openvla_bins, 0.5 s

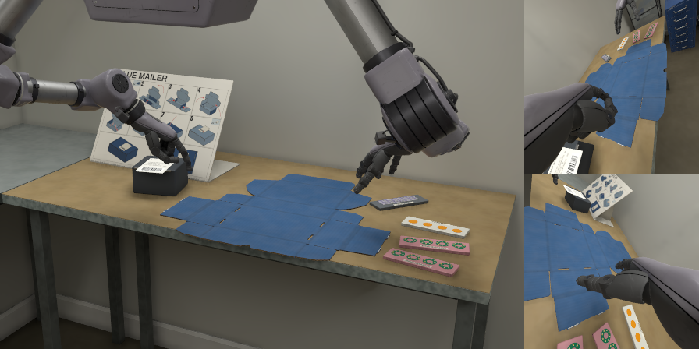R 258 34 1430, -1 95 32, -32 -31 90, 73, tips 76 43 110, 29 130 111, 5 132 118, -18 123 115, -40 105 101. L -236 -14 1555, -1 95 32, -95 9 -31, 0, tips 32 -78 95, 26 -110 122, 5 -41 64, -11 -37 59, -27 -36 55. Base. Camera 1415, 1 -95 -32

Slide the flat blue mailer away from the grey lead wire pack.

128 128 128 128 128 128 52 113 140 124 128 122 133 128 101 137 129 114 133 128 126 128 128 128 128 128 128 128 0 128 128 128 128 128 128 128 128 128 128 128 128 128 128 128 128 128 128
